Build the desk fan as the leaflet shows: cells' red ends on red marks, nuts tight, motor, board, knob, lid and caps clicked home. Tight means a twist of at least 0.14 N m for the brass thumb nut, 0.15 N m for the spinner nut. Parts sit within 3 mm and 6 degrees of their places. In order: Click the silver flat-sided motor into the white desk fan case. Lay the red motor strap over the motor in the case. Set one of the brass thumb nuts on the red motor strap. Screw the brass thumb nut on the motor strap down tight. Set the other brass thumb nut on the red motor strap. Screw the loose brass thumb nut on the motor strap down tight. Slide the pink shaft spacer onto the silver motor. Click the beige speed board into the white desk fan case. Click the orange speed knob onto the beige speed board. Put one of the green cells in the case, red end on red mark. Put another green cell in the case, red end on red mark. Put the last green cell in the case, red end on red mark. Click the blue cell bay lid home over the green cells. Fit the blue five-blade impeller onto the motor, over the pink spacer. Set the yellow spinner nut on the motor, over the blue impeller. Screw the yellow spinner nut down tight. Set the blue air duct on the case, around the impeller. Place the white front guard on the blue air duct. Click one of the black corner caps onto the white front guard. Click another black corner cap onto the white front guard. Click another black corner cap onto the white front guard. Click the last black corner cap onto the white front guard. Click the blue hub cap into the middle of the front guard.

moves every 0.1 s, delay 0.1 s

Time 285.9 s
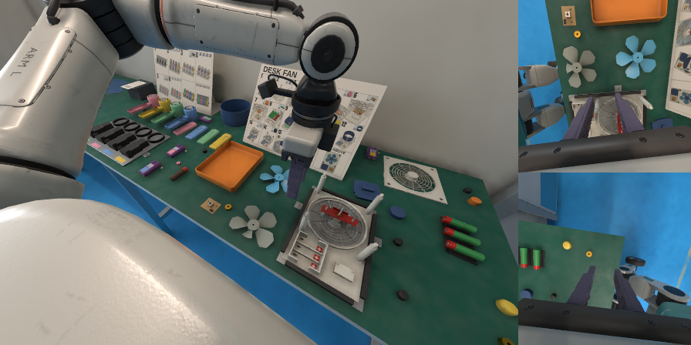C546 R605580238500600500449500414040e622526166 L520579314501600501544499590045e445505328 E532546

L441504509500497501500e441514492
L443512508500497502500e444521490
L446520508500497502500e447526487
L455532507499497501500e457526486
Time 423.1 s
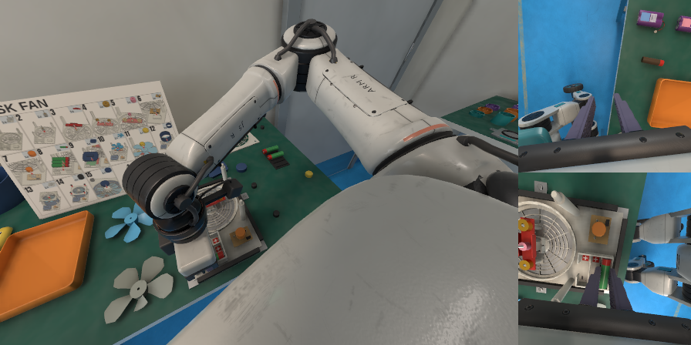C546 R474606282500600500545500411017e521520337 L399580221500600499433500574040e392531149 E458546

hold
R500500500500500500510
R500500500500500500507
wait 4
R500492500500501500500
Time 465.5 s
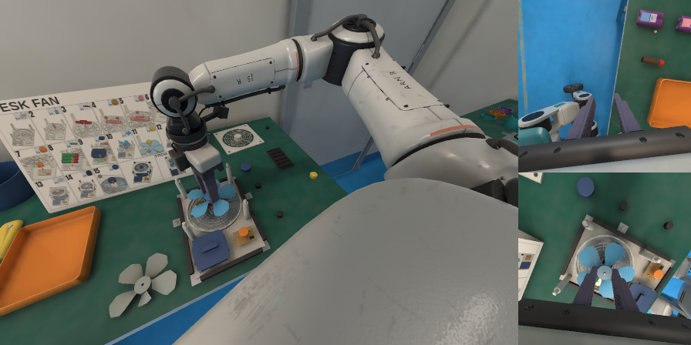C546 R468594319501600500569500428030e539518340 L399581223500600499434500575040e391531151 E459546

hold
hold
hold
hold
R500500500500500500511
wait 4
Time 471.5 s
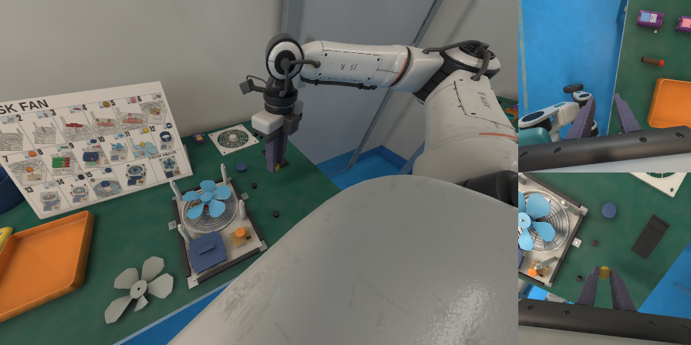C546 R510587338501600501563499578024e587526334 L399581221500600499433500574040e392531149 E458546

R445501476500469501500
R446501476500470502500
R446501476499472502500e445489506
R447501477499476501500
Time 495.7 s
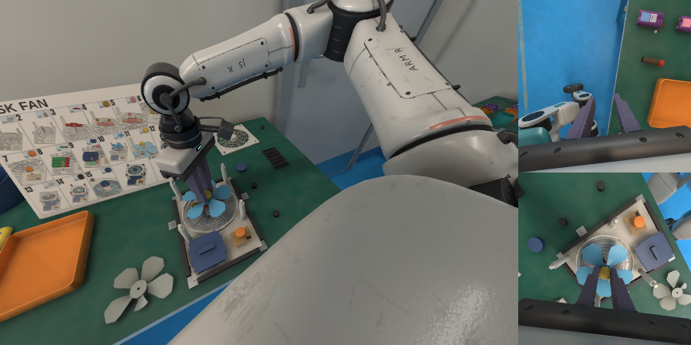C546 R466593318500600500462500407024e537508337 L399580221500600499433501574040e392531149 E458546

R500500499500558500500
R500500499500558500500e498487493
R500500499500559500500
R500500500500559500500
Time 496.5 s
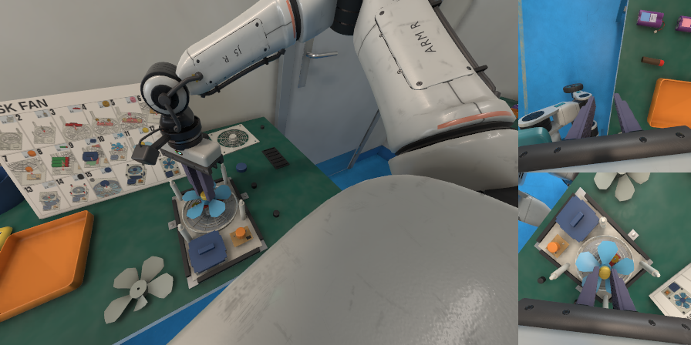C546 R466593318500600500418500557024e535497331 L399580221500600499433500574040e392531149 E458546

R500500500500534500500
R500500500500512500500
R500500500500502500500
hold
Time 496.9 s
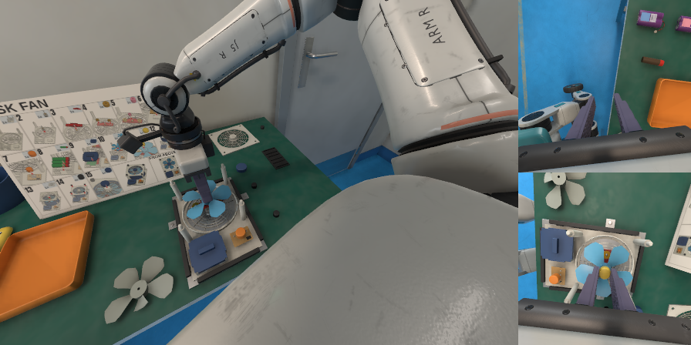C546 R466593318500600500457500590024e534493329 L399581221500600499433500574040e392531149 E458546

R500500500500500500511
hold
hold
hold
hold
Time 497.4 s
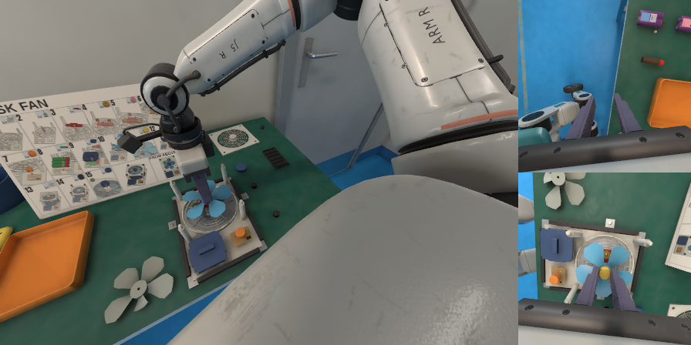C546 R466593318500600500457500590035e534493329 L399581221500600499433500574040e392531149 E458546

hold
R500500500500496500500
R500500500500477500500
R500500500500456500500
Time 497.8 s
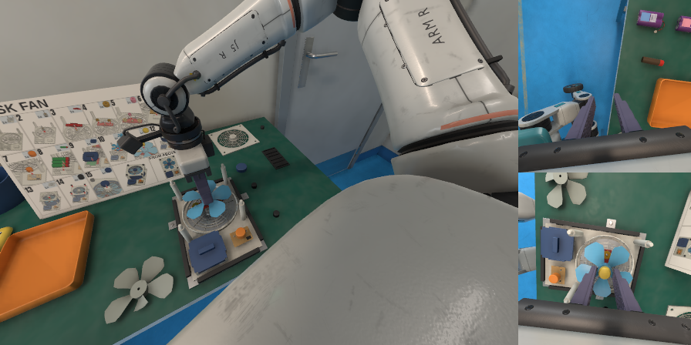C546 R466593318500600500451500587035e534494329 L399581221500600499433500574040e392531149 E458546

R500500500500447500500
R500500500500446500500e503511507
R500500500500446500500
R500500500500445500500
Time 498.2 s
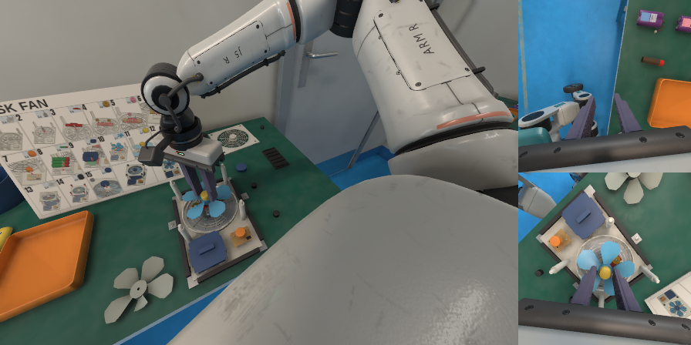C546 R467593318500600500404500527035e535499333 L399581221500600499433500574040e392531149 E458546

R500500500500445500500
R500500500500446500500
R500500500500446500500e502508504
R500500500500445500500
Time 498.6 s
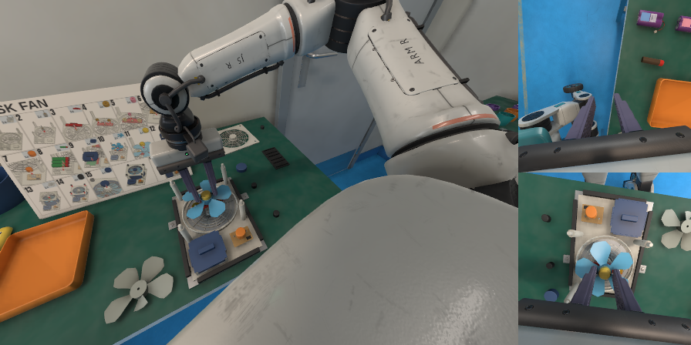C546 R467593318500600500415500447035e536504336 L399580221500600499433500574040e392531149 E458546

R499500500500445500500
R500501500500446500500
R500500500500446500500e502507504
R500500500500445500500
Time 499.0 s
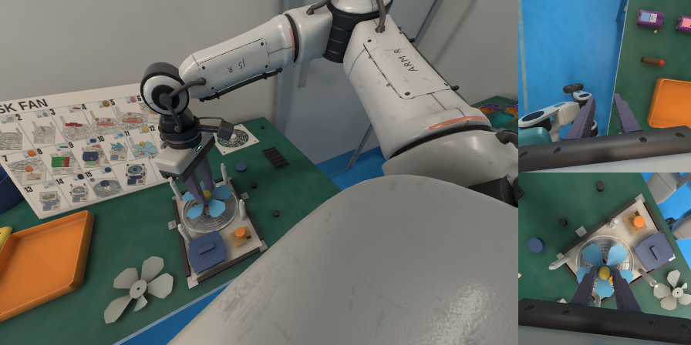C546 R467593318500600500482500402035e537508338 L399580221500600499433500574040e392531149 E458546

R500500500499445500500
R500501500499446500500e501509503
R500500500500446500500
R500500500500449500465
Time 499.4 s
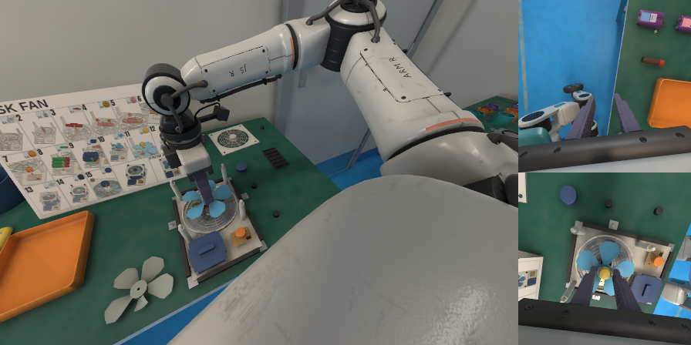C546 R466593318500600500560500420035e537512339 L399581221500600499433501574040e392531149 E458546

R500500500500468500500
R500500500500489500500
hold
hold
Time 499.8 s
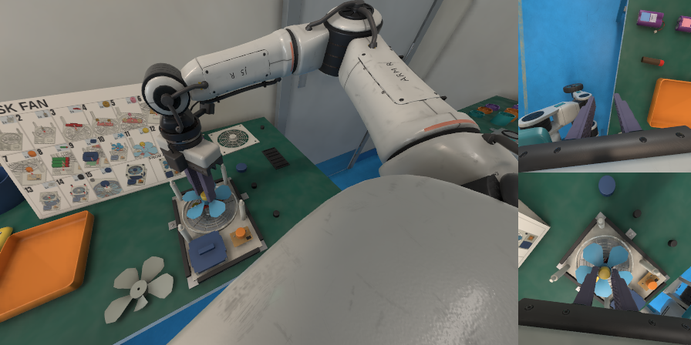C546 R466593318500600500586500449025e538514340 L399581221500600499433500574040e392531149 E458546

hold
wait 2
R500500500500523500500e500493498
R500500500500546500500
R500500500500554500500
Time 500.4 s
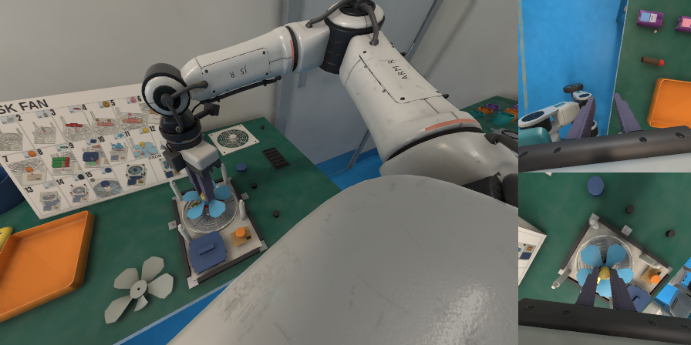C546 R466593318500600500572500430024e537513339 L399581221500600499433500574040e392531149 E458546

R500500500500555500500
R500500500500555500500e499490496
R500500500500555500500
R500500500500555500500
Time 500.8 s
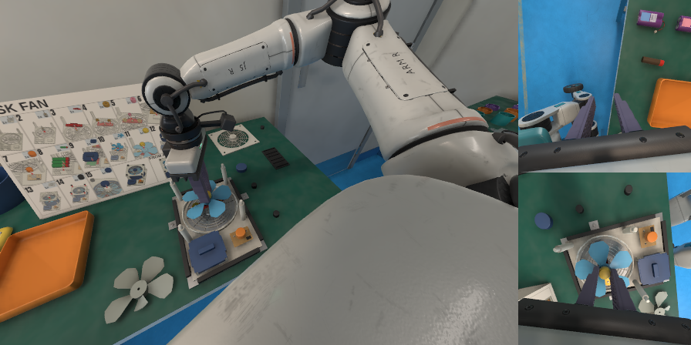C546 R466593318500600500497500400024e537510338 L399581221500600499433501574040e392531149 E458546

R500500500500555500500
R500500500500555500500e498487494
R500500500500555500500
R500500500500555500500
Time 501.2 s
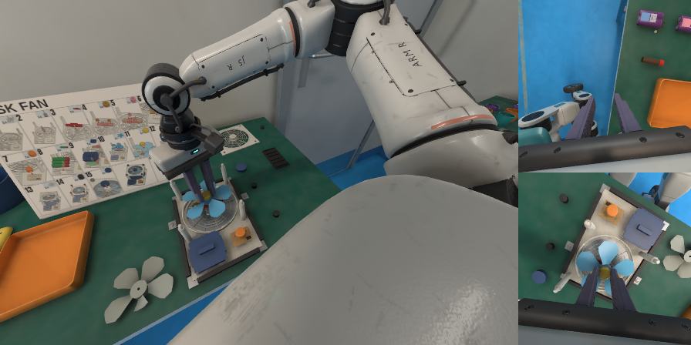C546 R466593318500600500424500435024e537506336 L399581221500600499433500574040e392531149 E458546

R500500500500555500500
R500500500500556500500
R500500500500493500500
hold
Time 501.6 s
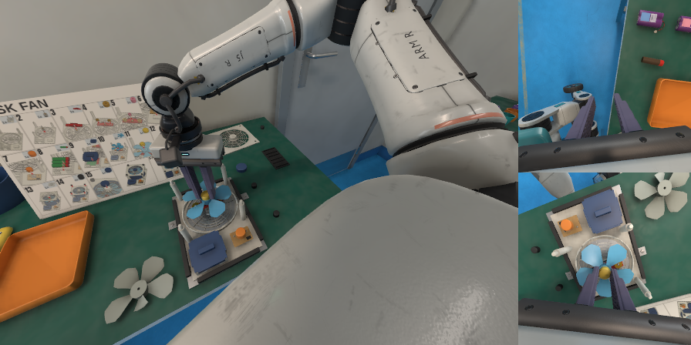C546 R466593318500600500400500501024e536501334 L399581221500600499433500574040e392531149 E458546

hold
hold
hold
R500500500500520500500e499493496
R500500500500538500500
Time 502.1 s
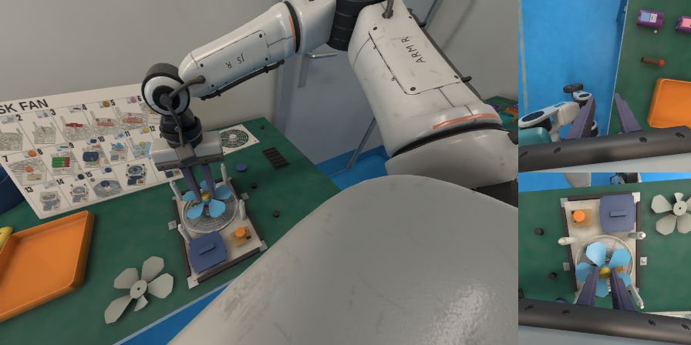C546 R466593318500600500403500476024e536503335 L399581221500600499433500574040e392531149 E458546

R500500500500530500500
R500500500500512500500
hold
hold
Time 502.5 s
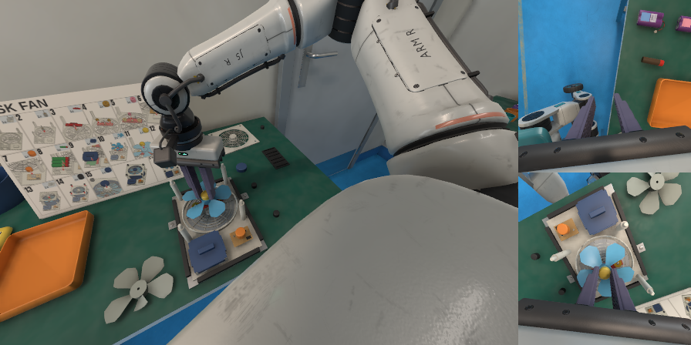C546 R466593318500600500401500512024e536500334 L399580221500600499433500574040e392531149 E458546

R500500500500501500511
hold
hold
hold
R501498501
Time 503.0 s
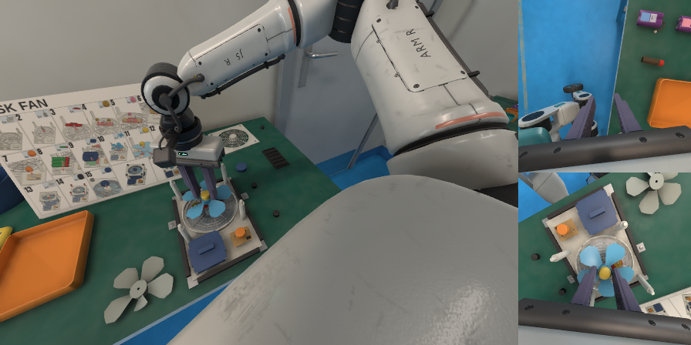C546 R466593318500600500401500512035e536500334 L399580221500600499433500574040e392531149 E458546

R503487501
R507476501500500500505
R522473504
R538476508
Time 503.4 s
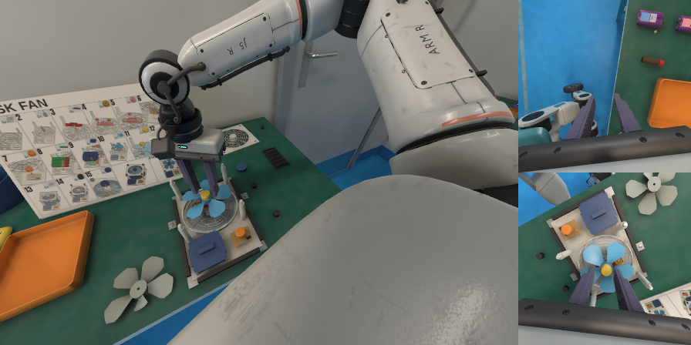C546 R468588319500600500401500513040e539499333 L399580221500600499433500574040e392531149 E458546

R549484511
R554491512e557507499
R556496512e558518499
R556499512e558531499
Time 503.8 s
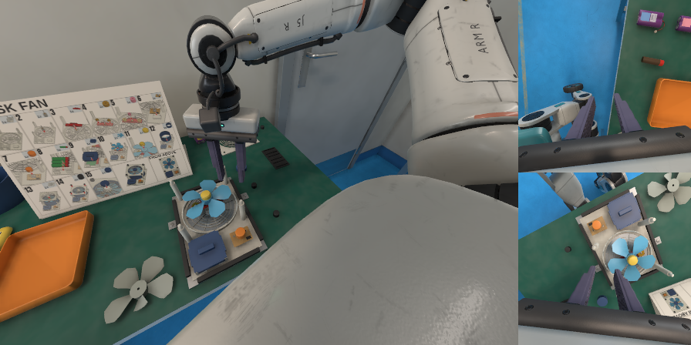C546 R488580323499600500401499513040e562499333 L399580221500600499433501574040e392531149 E458546

R556501512e557537494
R554501511e552542490
R548501510
R539501509
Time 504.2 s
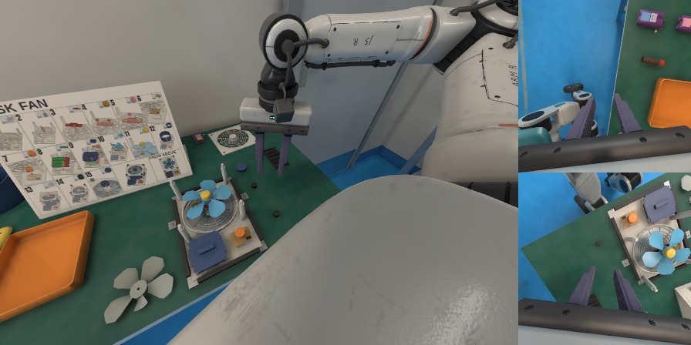C546 R511580328498600500401498513040e587515331 L399580221500600499433501574040e392531149 E458546

R522501505
R507500502
hold
R500500500
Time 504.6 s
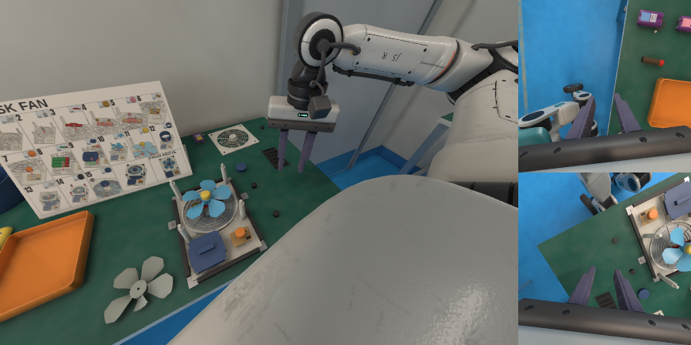C546 R522580330499600500401499513040e597525327 L399580221500600499433500574040e392531149 E458546

hold
B500500504
B500500511
B500500520
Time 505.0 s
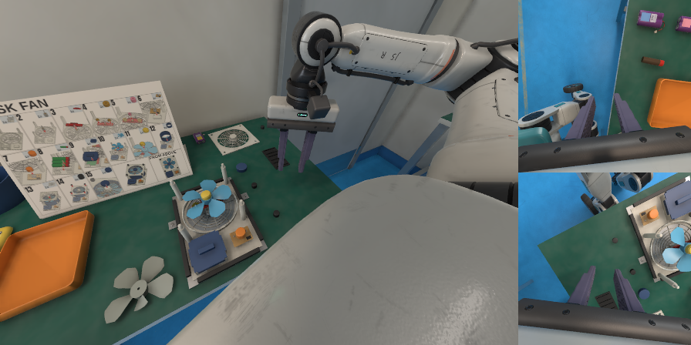C546 R522580330500600500401500513040e596524327 L399580221500600499433500574040e392531149 E458546

B500500528
L500500499 B500500536
R499500500 B500500543
B500500550
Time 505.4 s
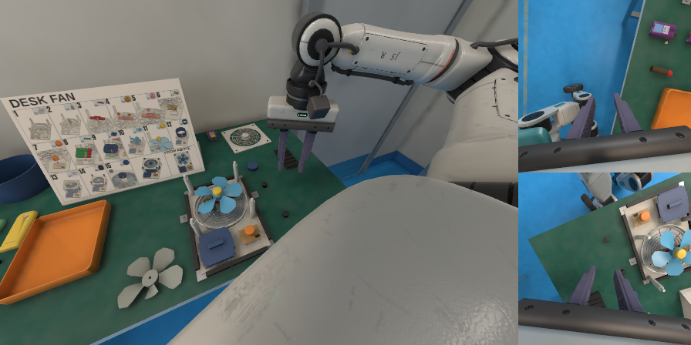C546 R522580330500600500401500513040e596524327 L399580221500600499433500574040e392531149 E458546

B500500556
B500500562
B500500567
L500500499 B500500571
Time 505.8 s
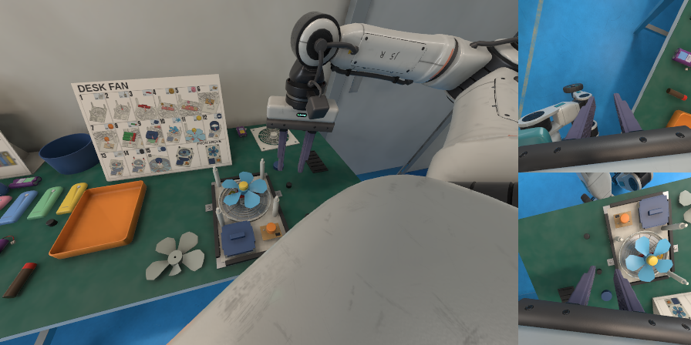C546 R522580330500600500401500513040e596524327 L399580221500600499433500574040e392531148 E458546

B500500575
R499500500 B500500578
B500500580
R500500500 B500500581
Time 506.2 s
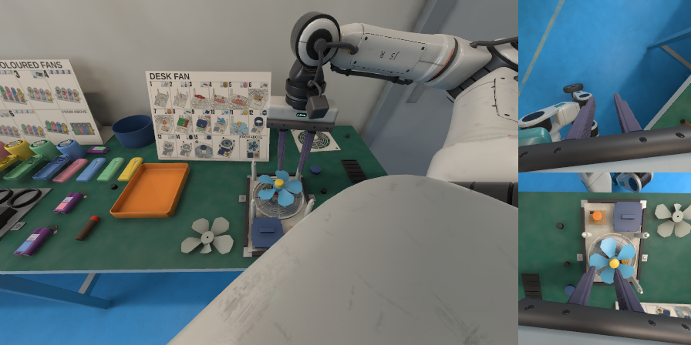C546 R522580330500600500401500513040e596524327 L399580220500600500433500574040e392531148 E458546

B500500582
B500500582
B500500580
B500500578
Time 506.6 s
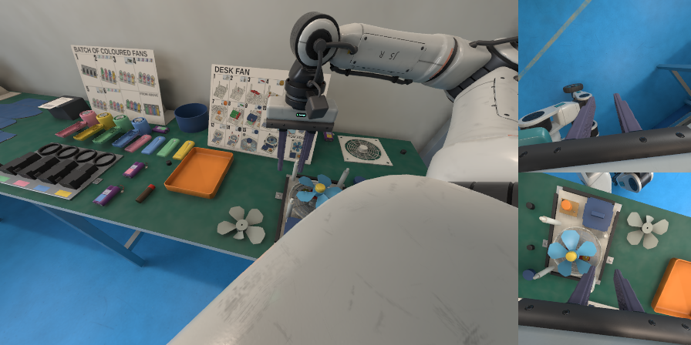C546 R522580330500600500401500513040e596524327 L399580220500600500433500574040e392531148 E458546

B500500575
B500500572
B500500567
B500500562
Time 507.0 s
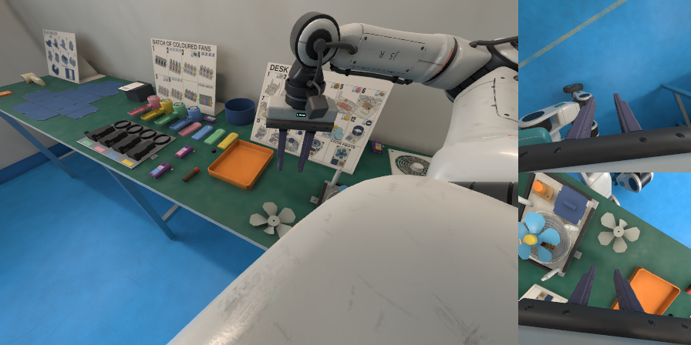C546 R522580330500600500401500513040e596524327 L400580220500600500433500574040e392531148 E458546

B500500556
B500500550
R501500500 B500500543
L500500501 B500500536
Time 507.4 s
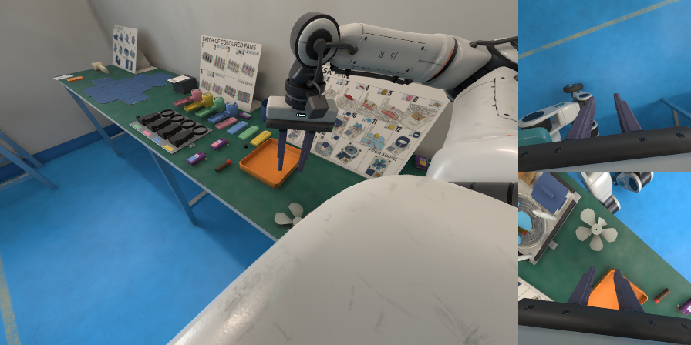C546 R522580330500600500401500513040e596524327 L400580220500600500433500574040e392531148 E458546

B500500529
B500500521
B500500512
R501500500 L500500501 B501500504
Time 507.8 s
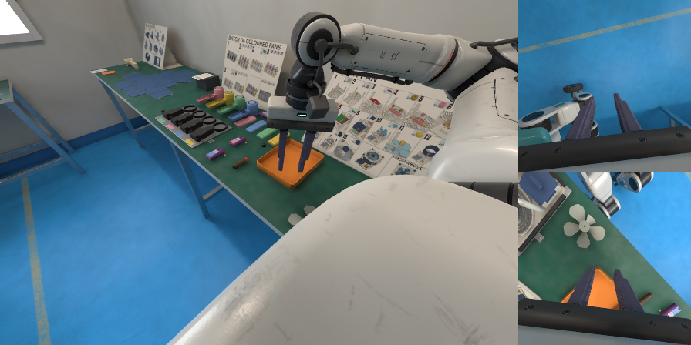C546 R522580330500600500401500513040e596524327 L399580221500600500433500574040e392531148 E458546

B509500500
B523500500
B538500500
B550500500
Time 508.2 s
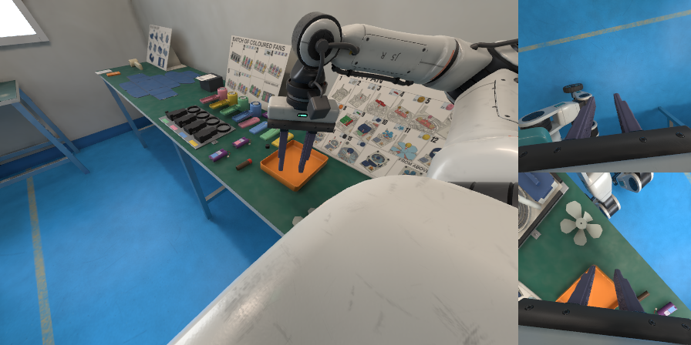C546 R522580330499600500401499513040e596524328 L399580221500600500433500574040e391531149 E458546

B556500500
B557500500
B553500500
B545500500
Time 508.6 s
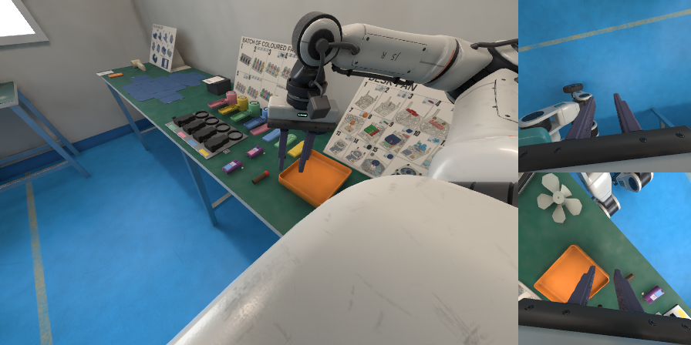C546 R522580330500600500401500513040e597524327 L399580221500600499433500574040e392531149 E458546

B533500500
B519500500
hold
hold
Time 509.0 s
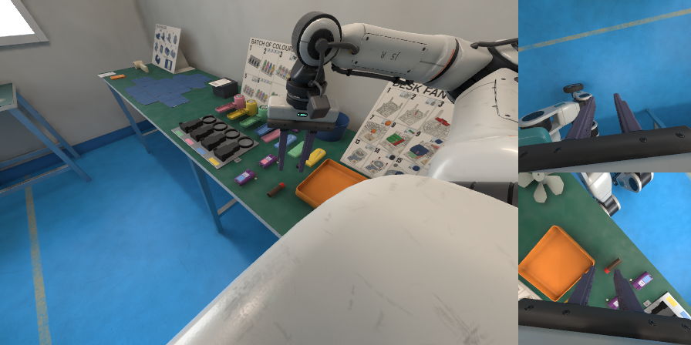C546 R522580330500600500401500513040e597524327 L400581221500600499433501574040e392531148 E458546

hold
hold
hold
hold
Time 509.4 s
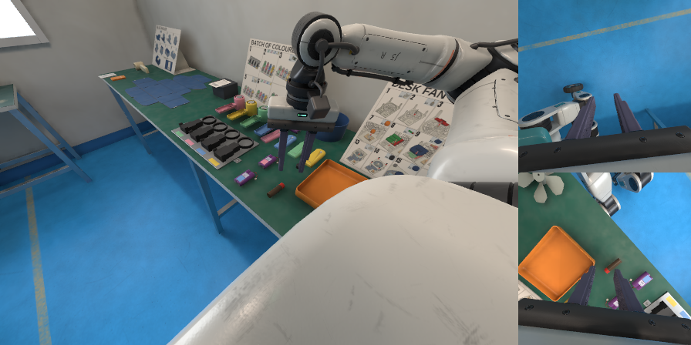C546 R522580330500600500401500513040e596524327 L399580221500600499433501574040e392531149 E458546

R508500512500496500490
R517500526500491500500
R525500539500486500500
R529500546500481500500
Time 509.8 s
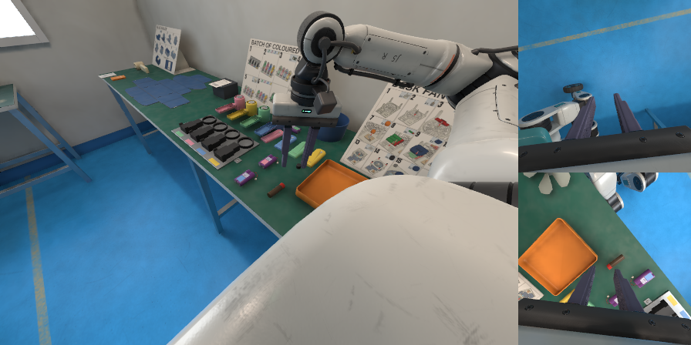C546 R526580336500600500400500506031e599527326 L399580221500600499433500574040e392531149 E458546

R532501549500477499500
R533501551501475499500
R533500552501474500500
R533500552501472500500
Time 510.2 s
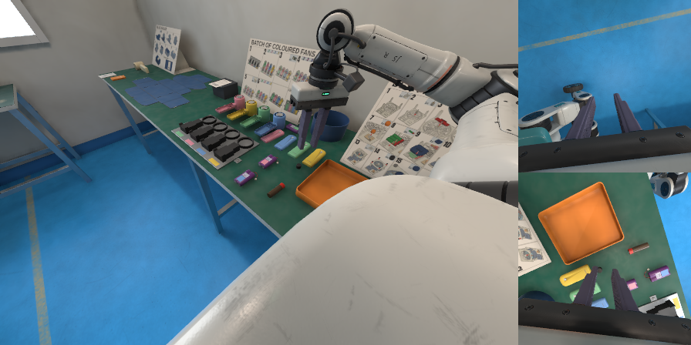C546 R539580357499600499404499474030e603533323 L399580221500600499433500574040e392531149 E458546

R533500552501471499500
R533500552502472499500
R533500552502474499500e489486507
R532501552502475500500e485481510
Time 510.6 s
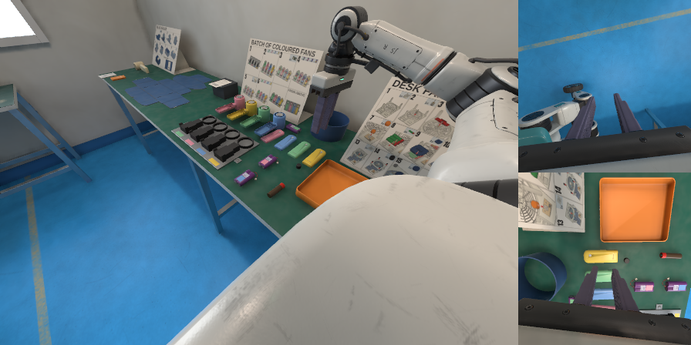C546 R554580379499600499423499437030e601532324 L399580221500600499433500574040e392531149 E458546

R531503551502477500500e479482514
R529508547502481499500e474489517
R521515534502487499500
R512518521501492499500
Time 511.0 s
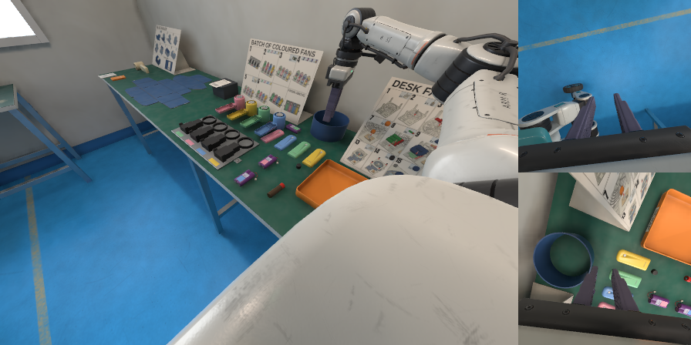C546 R567582400499600499448498415030e592524331 L399580221500600499433500574040e392531149 E458546

R505512510
R501504504
hold
hold
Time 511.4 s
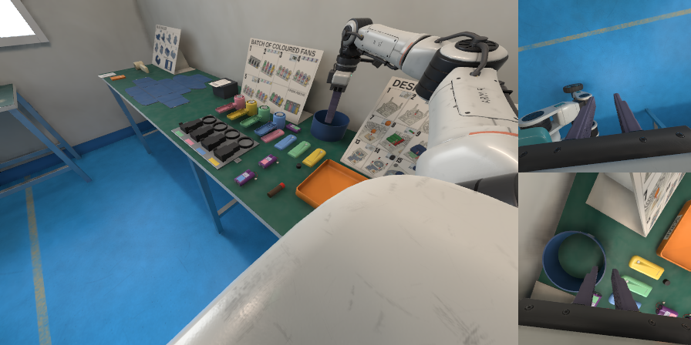C546 R571587406500600499454499411030e587525333 L399580221500600499433500574040e392531149 E458546

R500510499501500500488
R500520497
R501521497
R500516499
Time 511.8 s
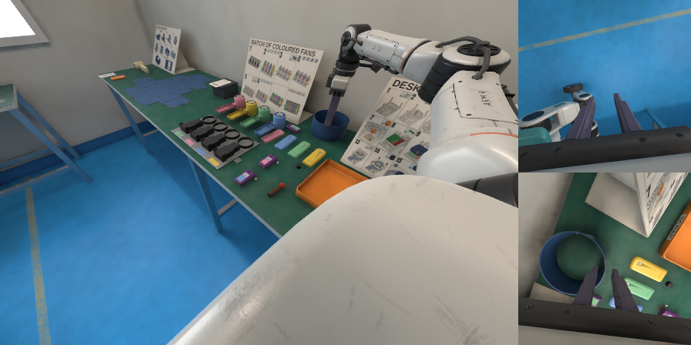C546 R571591405500600500454500411030e589526332 L399580221500600499433500574040e392531149 E458546

R500509500
hold
hold
R500500500500500500482
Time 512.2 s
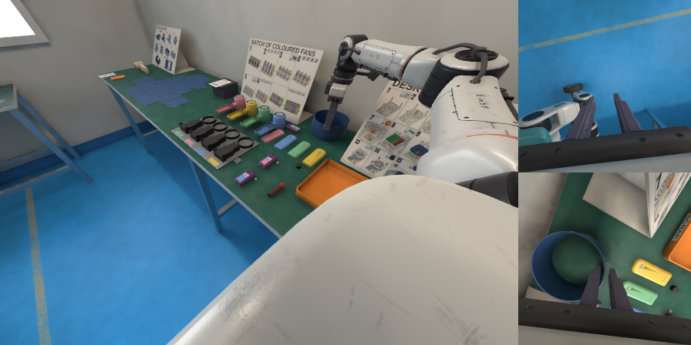C546 R571595405500600500454500411018e590528332 L399580221500600499433500574040e392531149 E458546

hold
hold
hold
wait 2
R499486500
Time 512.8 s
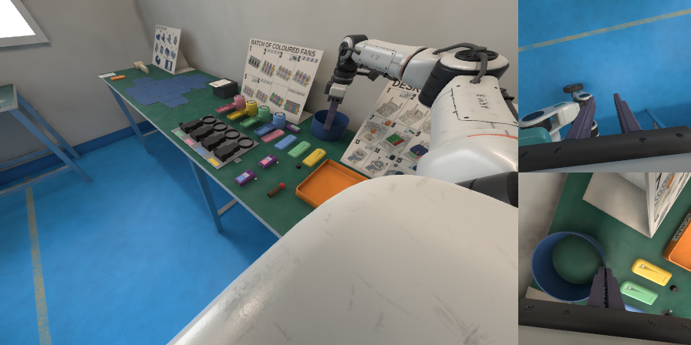C546 R571595405500600500454500411003e590528332 L399580221500600499433500574040e392531149 E458546

R499471499
R495458495
R492452490
R485452482
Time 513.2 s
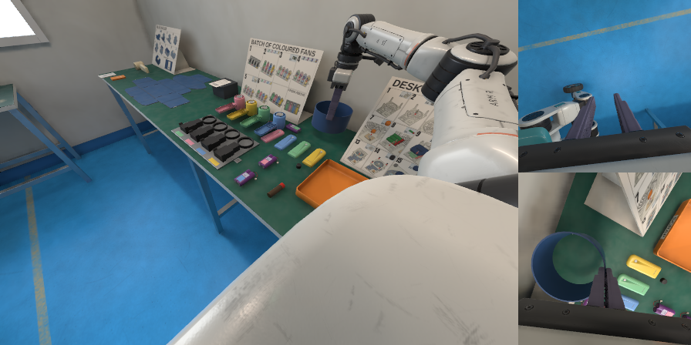C546 R569582403500600500454500411003e590525332 L399580221500600499433501574040e392531149 E458546

R478458473
R472469464
R468481459
R465491456e510504494
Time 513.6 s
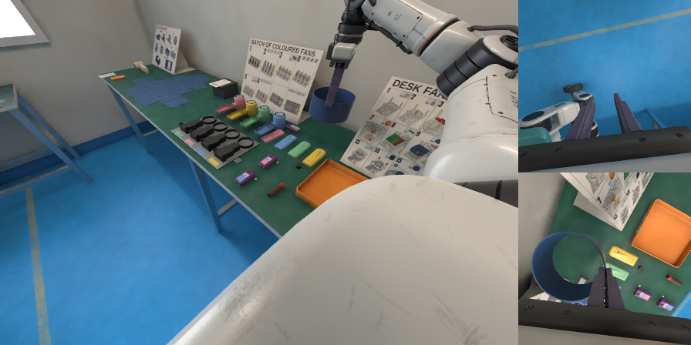C546 R559566391500600501454501411003e593523329 L399580221500600499433501574040e392531149 E458546

R463497455e508501494
R463500454
R463501454
R463501454
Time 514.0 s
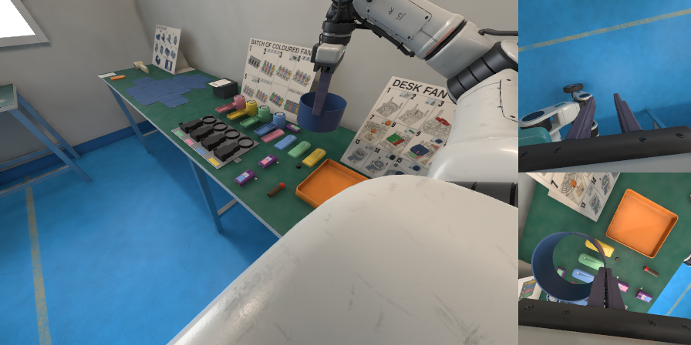C546 R543564371500600501454501411003e597524327 L399580221500600499433501574040e392531149 E458546

R463501454
R463501454
R463500454
R463500454e485482506
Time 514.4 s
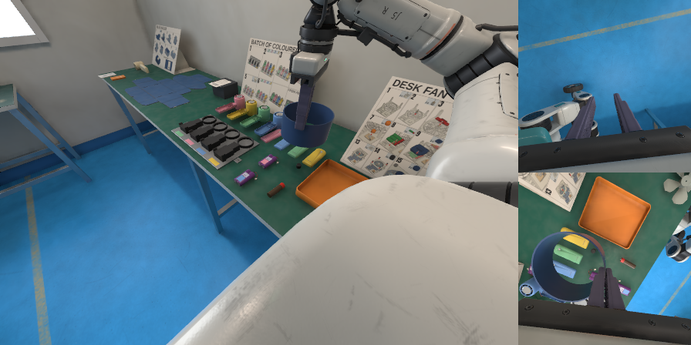C546 R528564352501600501454501411003e595522328 L399580221500600499433501574040e392531149 E458546

R463501454e481477506
R463501454e477475506
R464501455
R468500461
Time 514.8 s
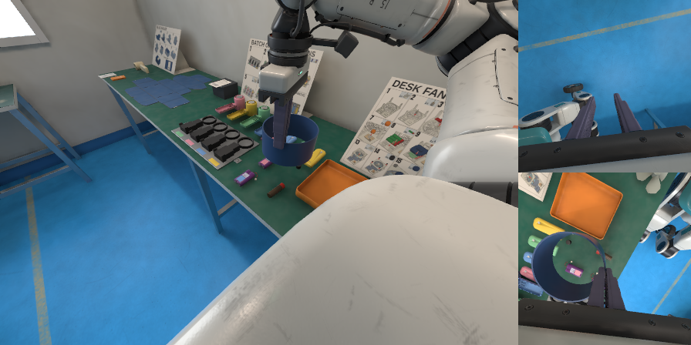C546 R512564332501600501454501411003e587513330 L399580221500600499433501574040e392531149 E458546

R474501468
R485501481
hold
R499500499
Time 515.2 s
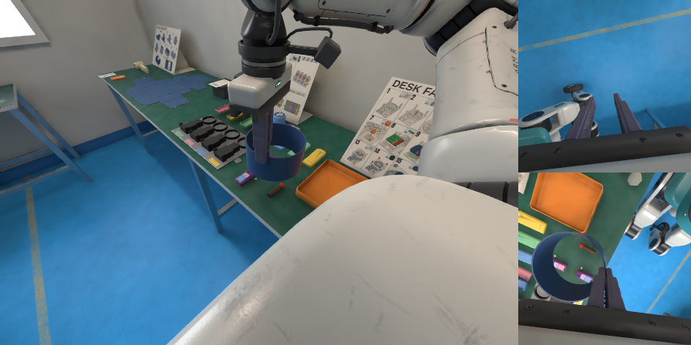C546 R503564321500600501454501411003e577506332 L399580221500600499433501574040e392531149 E458546

hold
B499500501
B499500510
B500500522
